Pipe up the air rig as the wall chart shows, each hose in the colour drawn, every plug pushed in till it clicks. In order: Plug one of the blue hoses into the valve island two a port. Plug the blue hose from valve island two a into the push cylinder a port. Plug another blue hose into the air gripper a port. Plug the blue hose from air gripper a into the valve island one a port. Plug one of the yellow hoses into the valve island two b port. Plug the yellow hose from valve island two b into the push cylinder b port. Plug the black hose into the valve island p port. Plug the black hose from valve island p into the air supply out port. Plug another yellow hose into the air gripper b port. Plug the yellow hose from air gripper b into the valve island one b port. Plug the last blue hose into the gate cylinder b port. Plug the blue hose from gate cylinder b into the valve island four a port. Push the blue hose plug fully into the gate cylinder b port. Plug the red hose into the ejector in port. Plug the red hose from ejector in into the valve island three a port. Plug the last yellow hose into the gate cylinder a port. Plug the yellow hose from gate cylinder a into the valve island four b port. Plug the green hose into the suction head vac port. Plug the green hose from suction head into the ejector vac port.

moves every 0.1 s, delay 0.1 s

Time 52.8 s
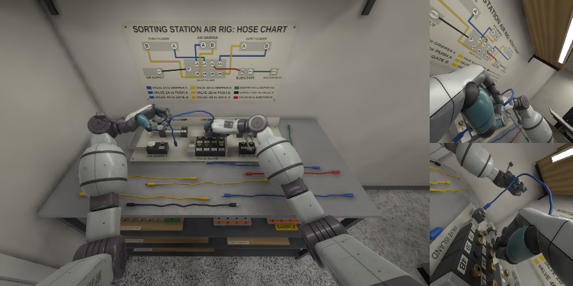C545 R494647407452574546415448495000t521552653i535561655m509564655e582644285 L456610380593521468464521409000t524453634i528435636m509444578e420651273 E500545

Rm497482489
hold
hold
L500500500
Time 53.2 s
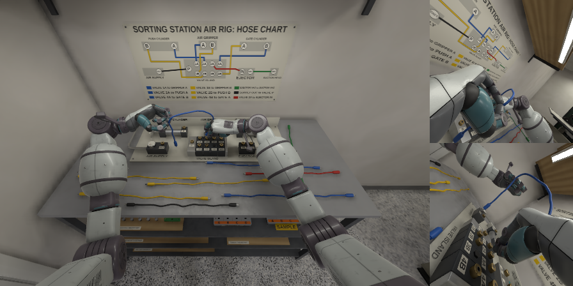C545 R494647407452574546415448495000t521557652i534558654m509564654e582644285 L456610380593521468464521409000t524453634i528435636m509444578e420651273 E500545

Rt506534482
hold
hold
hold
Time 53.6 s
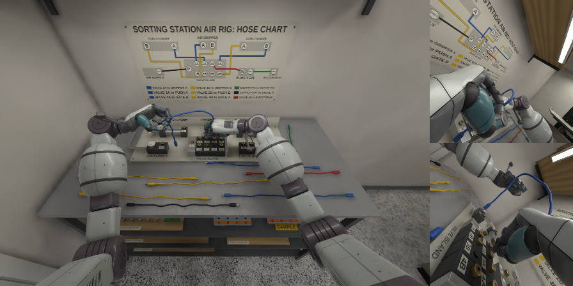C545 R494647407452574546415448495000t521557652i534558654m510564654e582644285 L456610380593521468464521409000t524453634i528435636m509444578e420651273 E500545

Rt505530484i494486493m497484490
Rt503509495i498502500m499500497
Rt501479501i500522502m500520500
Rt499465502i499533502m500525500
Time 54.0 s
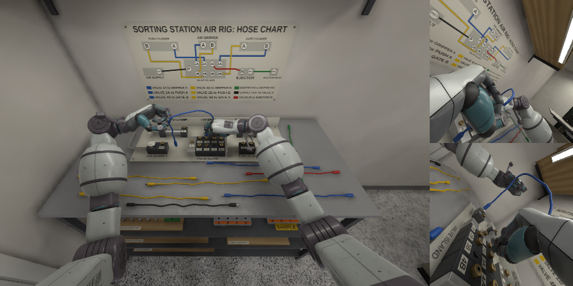C545 R494647407452574546415448495000t522558651i537558654m511566654e582644285 L456610380593521468464521409000t524453634i528435636m509444578e420651273 E500545

Ri500532501m500522500
Rt500477501i499524498m499519498
Rt500488500i498521497m498512498
Rt501490500i496517497
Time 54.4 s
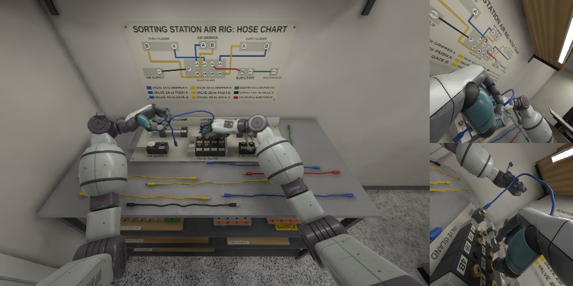C545 R494646407452574546415448495045t521528653i536591655m509597655e582644286 L456610380593521468464521409000t524453634i528435636m509444578e420651273 E500545

Rt501489500i495512498m501501499
Rt502488501i496506500m501497500
Rt502488501i497502501m502494500
Rt502487501i497500501m502492500
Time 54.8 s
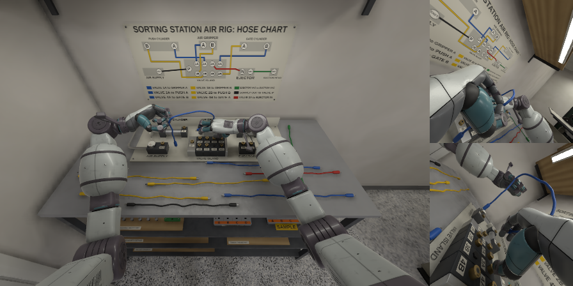C545 R494646407451574546415448495060t520525652i533604652m506606653e582644286 L456610380593521468464521409000t524453634i528435636m509444578e420651273 E500545

Rt503487501i497498501m502490500
Rt503487501i498498501m503490500
Rt503486501i498498501m503490500
Rt504485501i498499501m503491500
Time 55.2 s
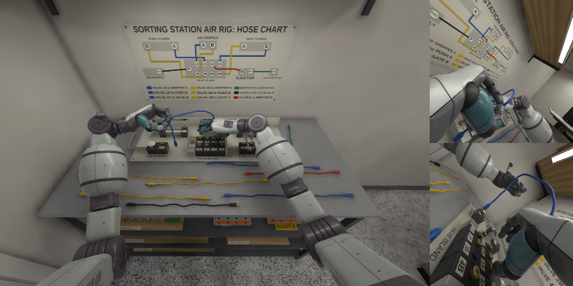C545 R494646407451574546415448494056t520523652i533600654m506601654e582644286 L456610380593521468464521409000t524453634i528435636m509444578e420651273 E500545

Rm503492500
Rt504484502i499501501m503493500
Rt504484502m504494500
Rt505483501m504495499
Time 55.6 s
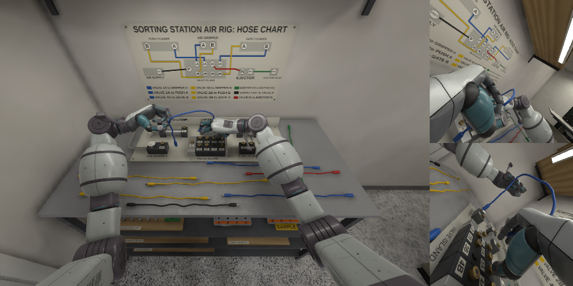C545 R494646407451574546415448494052t520523653i533595655m507596655e582644286 L456610380593521468464521409000t524453634i528435636m509444578e420651273 E500545

Rm504495499
Rt505482500i498504500
R503501499m504496498
R502491494t505481500i497505500
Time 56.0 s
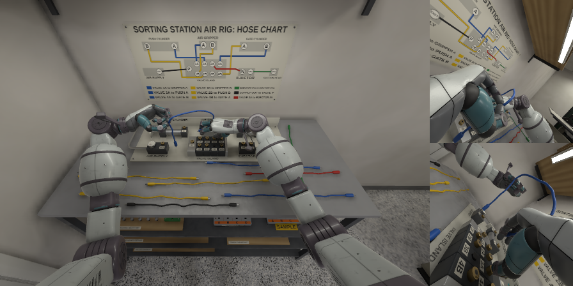C545 R494645407451574546415448494052t521523653i534594655m508595655e582644286 L456610380593521468464521409000t524453634i528435636m509444578e420651273 E500545

R500482486
R497476477t500502500m504496499
R496476469t497512500i496505500 Lt504477486
R496482464t496514500
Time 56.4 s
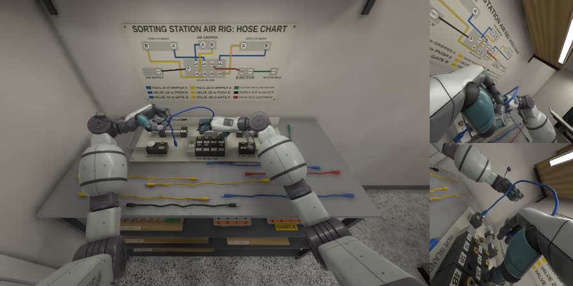C545 R494639401452574546415448495070t525506653i535595655m508596654e585644283 L456610380593521468464521409000t524453634i528435636m509444578e420650273 E500545

R500485464
R509487467 Li505522484
R519487472i495504500
R528489479
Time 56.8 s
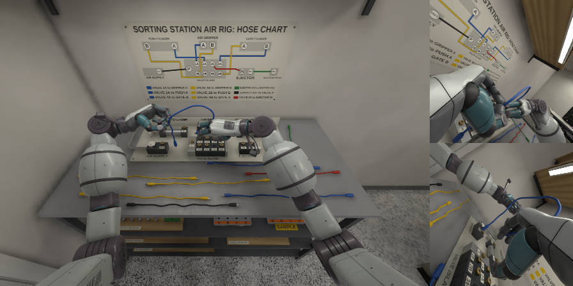C545 R494632387452574547415448495057t521519653i535596655m509597654e592647275 L456610380593520468464521409000t524453634i528435636m509444578e420651273 E500545

R533492485m505495500
R532493489e519498486
R526494491i495504499m505494499
R520496493
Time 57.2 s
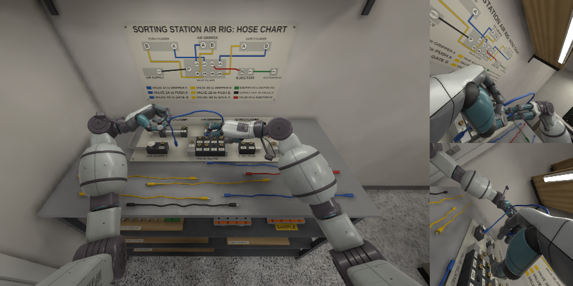C545 R506628380452574546415448495057t521519653i535596655m509598655e601646269 L455610380593521468464521409000t524453634i528435636m509444578e420651273 E500545

R514497496i494505499
Ri494505500
R502500500m505493498
R500501500
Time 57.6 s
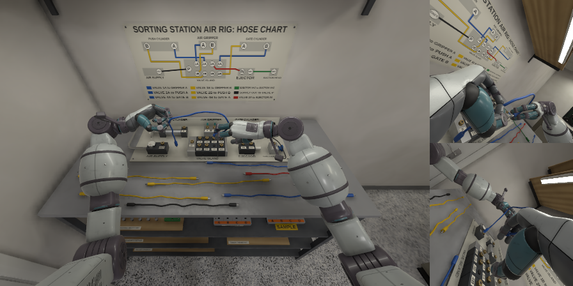C545 R513626378452574546415448495057t521519653i534595654m509597655e605645266 L456610380593521468464521409000t524453634i528435636m509444578e420651273 E500545

Ri494505500
hold
Ri493505500m505493499
hold
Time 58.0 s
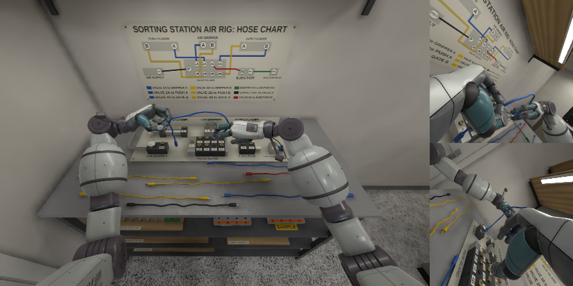C545 R513627378452574546415448495056t521520653i534596654m509597654e605645266 L456610380593521468464521409000t524453634i528435636m509444578e420651273 E500545

R501501499500500499500m505492499 L501500500
R503503495499501495500 L505499497498499501500
R504506490499501490500i493505500 L510498495496497503500
R506508486499502486500 L513497493495496504500
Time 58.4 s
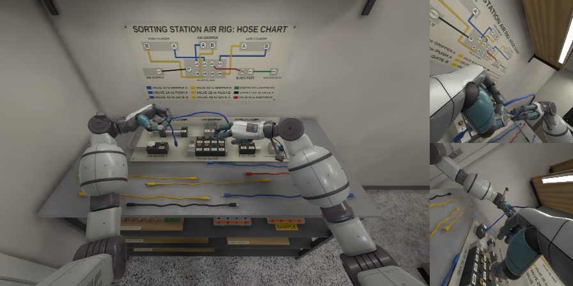C545 R513627377454576546413450496057t521520653i534596654m509597655e606645266 L456610380593521468464520409000t524453634i528435636m509444578e420651273 E500545

R508510484499502484500 L514497492495496504500
R507510483498502483500i493506500 L516496491494495504500
R507511483498502482500m505491498 L517496491493495504500
R508511483498503482500 L519496491493495504500
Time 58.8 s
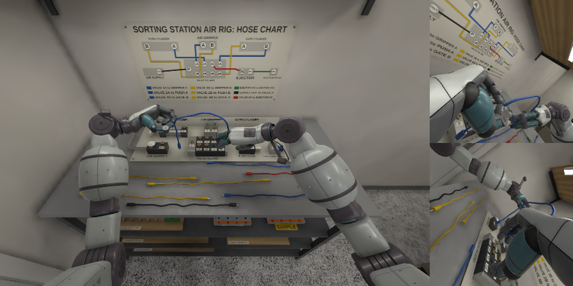C545 R517632371473585546405470499057t521520653i534596655m509597655e613641267 L462608377593524472469511406000t524453634i528436636m509444578e420653269 E500545

R508512483497503482500i492505500 L519496491493495505500
R506512485497502482500 L519495491493495505500
R505512487498502482500e500493512 L517495491493495505500
R504514489498502482500m505491498e496496513 L516497492493495504500
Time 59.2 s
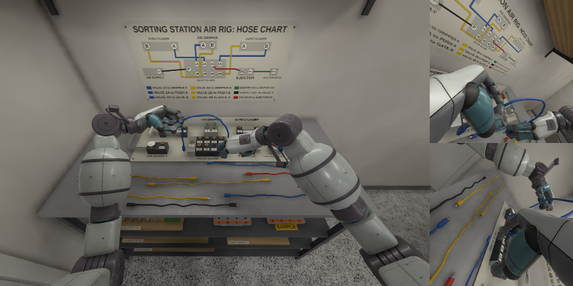C545 R521637364497590544400496503057t521520653i534596655m509597655e617636270 L470607374593528476476499403000t524453634i528436636m509444578e420654265 E500545

R503515490498503483500 L515496492494496504500
R504523489498502488500 L513497493495496503500t504476486
R506530488499501494500 L512496495496497503500
R505534491m505490498 L511497495496498503500
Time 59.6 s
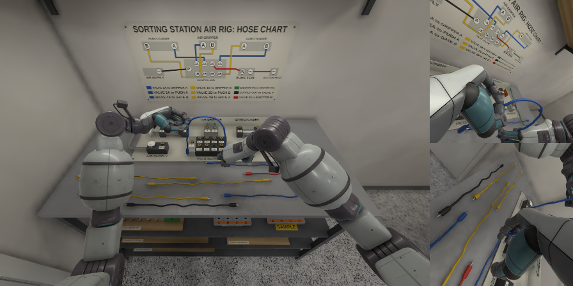C545 R524644360519589542402518506056t521520653i534596655m509597654e617635273 L476605371593531480482489402000t524453634i528435636m509444578e420655263 E500545

R503531495i492506499 L510497495497498503500t504476485
R501525499 L507499496498498502500e504501500
R500519499i492506499 L505500498498498501500e505501500
R499509500 L503499499
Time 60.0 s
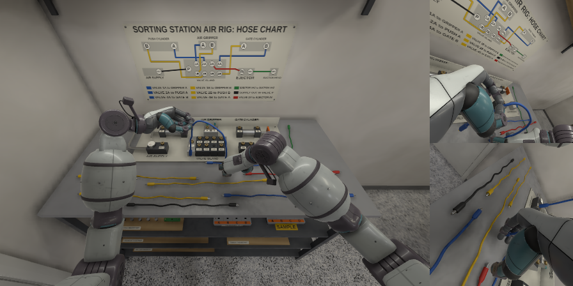C545 R525657357521589541402520507056t521520653i534595655m509597654e618638266 L480605369592533481486484402000t524453634i528435636m509444578e421655263 E500545

R500503500
hold
Ri492507500m506490498
hold
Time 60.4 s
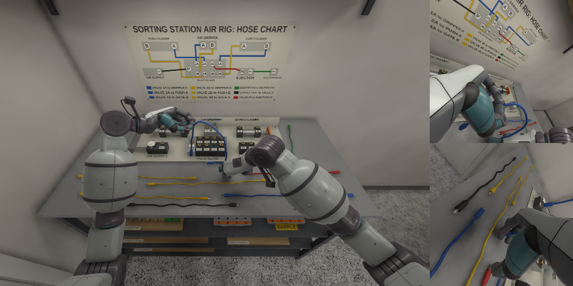C545 R525659357521589541402520506056t521520653i534595654m509597654e618638265 L481604368593533482487483402000t524453634i528435636m509444578e421656263 E500545

Rt499493500i496493501m502500500
Rt499490500i493488500m501519502
Ri493490500m502520502
Ri495494500m503520501
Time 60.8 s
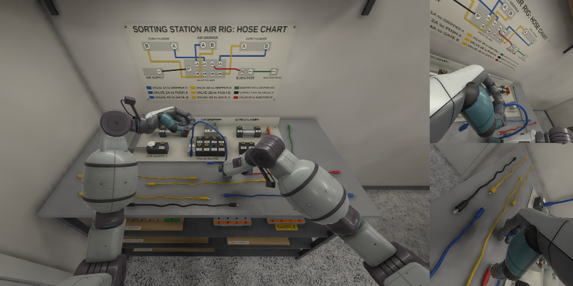C545 R525659357521589541402520506061t520514654i532589655m508602656e618638265 L481604368593533482487483402000t524453634i528435636m509444578e421656263 E500545

Ri499497500m503521498
Rm501521497
Rm498521496
Rm497521494
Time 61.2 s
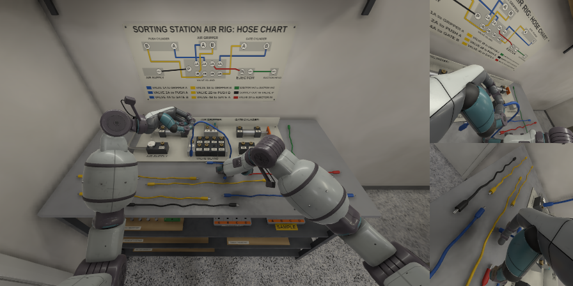C545 R525659357521589541402520506077t520510653i527583655m512631655e618638265 L481604368593533482487483402000t524453634i528435636m509444578e421656263 E500545

Rm496518494
Rm497514495
Rm497509497
Rm498507498
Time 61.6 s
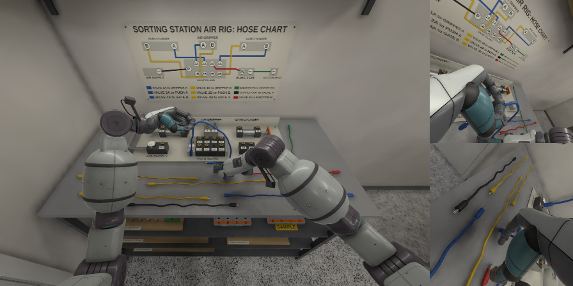C545 R525659357521589541402520506088t520509653i527582655m508654648e618638265 L481604368593533482487483402000t524453634i528435636m509444578e421656263 E500545

Rm499505499
R500500498
R500498489
R501495478
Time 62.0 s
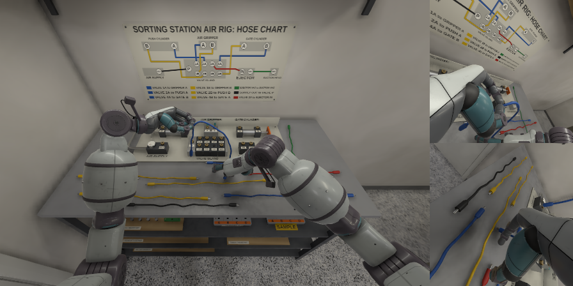C545 R525659357521589541402520506092t520509653i527582655m506662647e618638265 L481604368593533482487483402000t524453634i528435636m509444578e421656263 E500545

R501493468
R501492463
R501493463e509501480
R501493467e507501482
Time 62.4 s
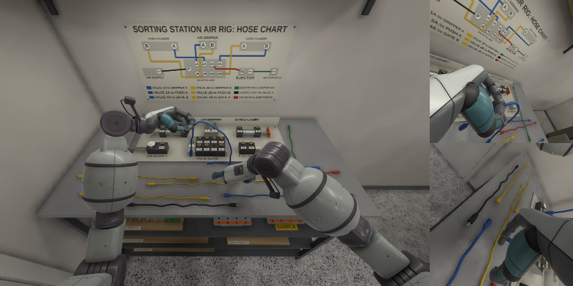C545 R525657345520589542402520506092t520509653i527582655m506662647e623638258 L481604368593533482487483402000t524453634i528435636m509444578e421656263 E500545

R500494473
R500496478
R500498487
hold
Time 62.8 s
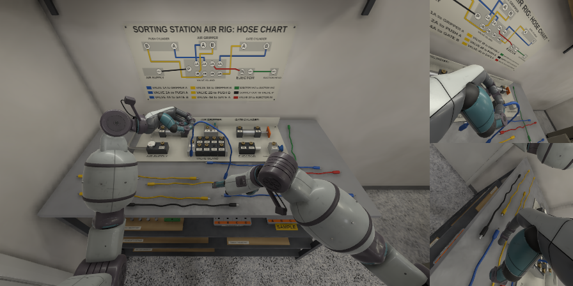C545 R526654333520588542402520506092t520509653i527582655m506662647e626638252 L481604369593533482487483402000t524453634i528435636m509444578e421656263 E500545

hold
R500500501
hold
R502499500t501499500i504506500m503476507
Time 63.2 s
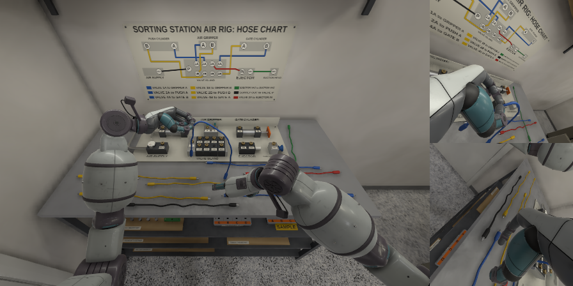C545 R526654332521589541402520506092t520509653i527582655m506662647e626638251 L481604368593533482487483402000t524453634i528435636m509444578e421656263 E500545

R511496501t501502500i507508500m503464508
R523492503t501506500m502465506 L500500500
R534489505t501509500m501478502
R540487507t501509500m500488500e529476489
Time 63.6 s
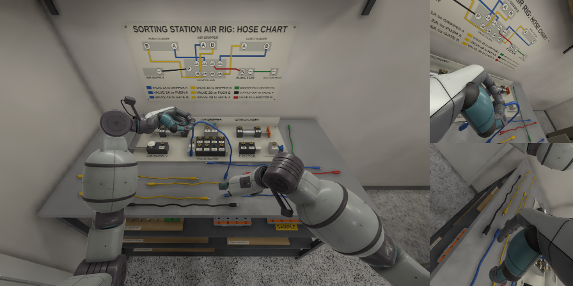C545 R530652333521589541402520506078t521511653i533589655m509629654e630635250 L481604368593533482487483402000t524453634i528435636m509444578e422656263 E500545

R539484514499500502500t500509500m500491500
R533483523498500503500t500508500m500491500
R520482535498501506500t500501500m500490500
R507484542498501508500t500502500m500489500
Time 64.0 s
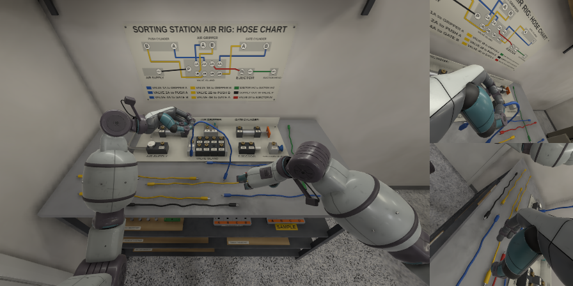C545 R545646338518590541402517506060t521522653i534590655m509614655e641625248 L481604369593533482487483402000t524453634i528435636m509444578e421656263 E500545

R500486542498501508500t500502500m500489500
R498488538498501507500m500489500e486506523
R499490530499501506500m500489500
R499492523499501505500i500499500m500499500
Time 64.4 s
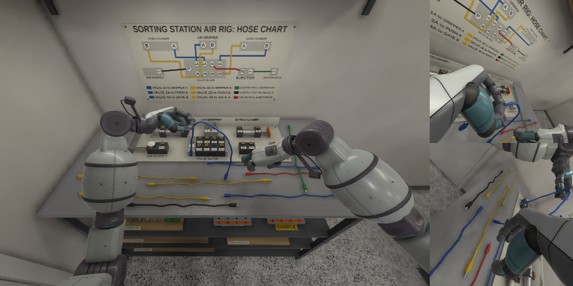C545 R547640354509592537400507507051t522524654i534590655m509601655e637625257 L481604368593533482487483402000t524453634i528435636m509444578e421655263 E500545

R500495513t500510498i499495499m500498499
Rt500501500i500501500m500498500
Rt500499500i500502500m500495500
R500500500m500496500
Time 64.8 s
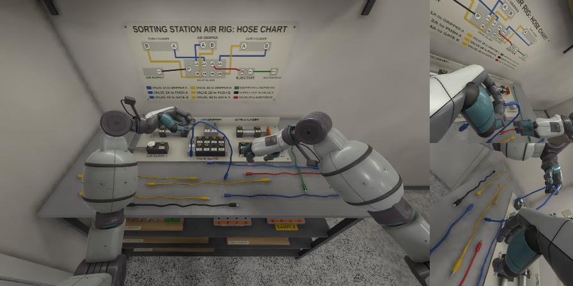C545 R546638361505593536400502507041t522530653i533587654m509596654e635626262 L481604368593533482487483402000t524453634i528435636m509444578e421656263 E500545

Rm500497500
hold
hold
hold
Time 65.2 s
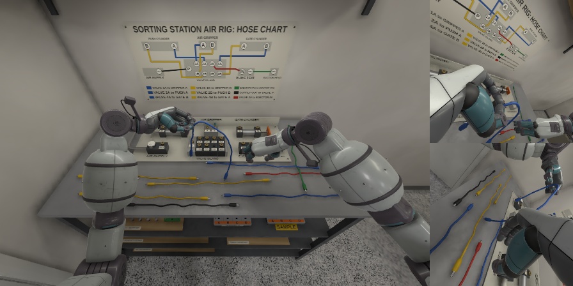C545 R546638361505593536400502508045t521526653i534591655m509591654e635626262 L481604369593533482487483402000t524453634i528435636m509444578e421656263 E500545

hold
hold
hold
hold
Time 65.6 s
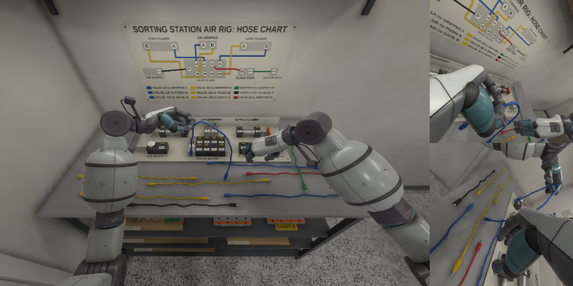C545 R546638361505593536400502508045t521526653i534591655m509591654e635626262 L481604369593533482487483402000t524453634i528435636m509444578e421656263 E500545

hold
R494502491498501505500
R487503482496501509500
R482505474495502511500
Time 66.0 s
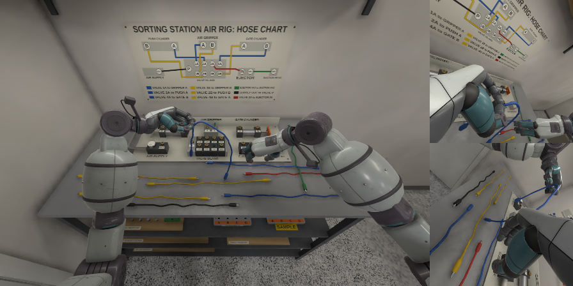C545 R545638360503593535400500508045t521526653i534591655m509591654e635626260 L481604368593533482487483402000t524453634i528435636m509444578e421656263 E500545

R481505472494502512500
R480506470494502514500
R479506471493502514500e492517471
R476508474493502514500
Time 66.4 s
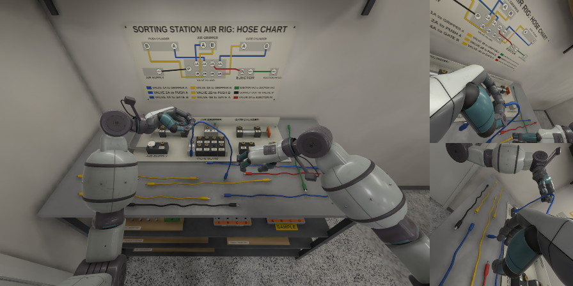C545 R537640348488595528402484511045t521526653i534591655m509591654e634631251 L481604369593533482487483402000t524453634i528435636m509444578e421656263 E500545

R473509480494502512500
R469512490496501508500
R466513500
R466515510
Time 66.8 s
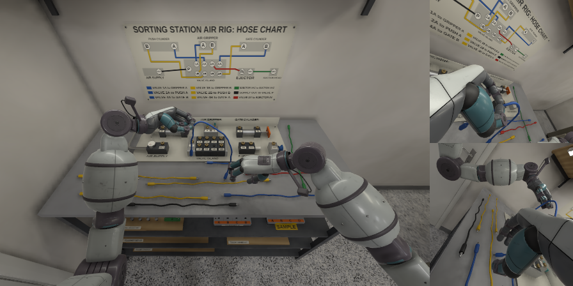C545 R525644340473594521406469516045t521526653i534591655m509591654e628639244 L481605369593533482487483402000t524453634i528435636m509444578e421656264 E500545

R470517515
R481520520
R492522524
R501522525e488506509
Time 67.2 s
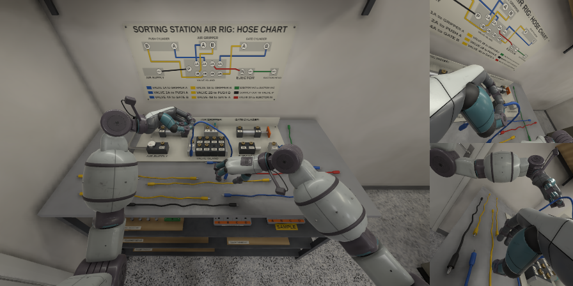C545 R513651345472594520406469516045t521526653i534591655m509591654e619644250 L481605369593533482487483402000t524453634i528435636m509444578e422656263 E500545

R504518522
R504515517
R503510513
R502506507
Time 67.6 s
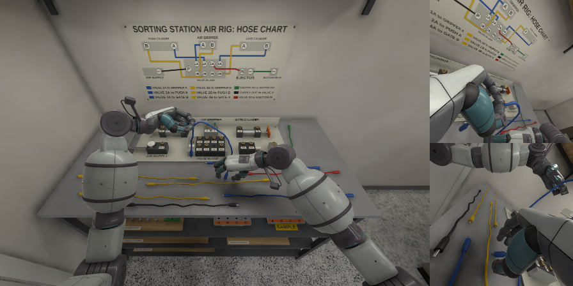C545 R514659354472594520406469516045t521526653i534591655m509591654e615645253 L481604368593533482487483402000t524453634i528435636m509444578e421656263 E500545

hold
hold
hold
R500500500
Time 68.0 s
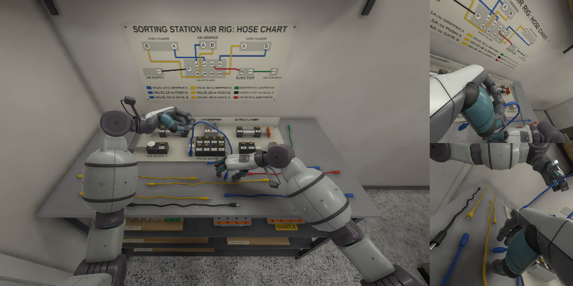C545 R514660356472594520406469516045t521526653i534591655m509591654e614645254 L481604369593533482487483402000t524453634i528435636m509444578e421656263 E500545

hold
hold
hold
hold
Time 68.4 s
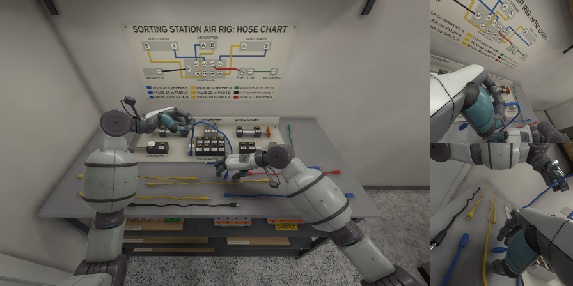C545 R514660356472594520406469516045t521526653i534591655m509591654e614645254 L481604369593533482487483402000t524453634i528435636m509444578e421656263 E500545

hold
hold
hold
R501501500501502502500i500499500
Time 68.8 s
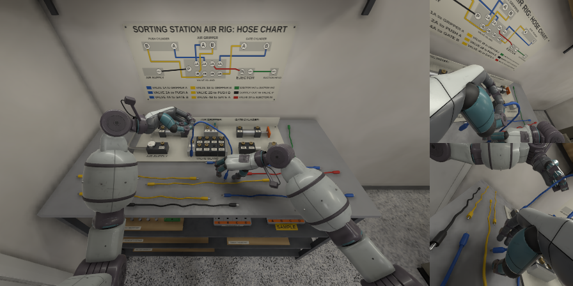C545 R514660356472594520406469516045t521526653i534591655m509591654e614645254 L481604369593533482487483402000t524453634i528435636m509444578e421656263 E500545

R503501500502503504500t500504500i500496500m500496500
R503501500502502504500t500505500i500495500m500495500
R501500500i500495500m500495500
Rt500504500i500495500m500495500
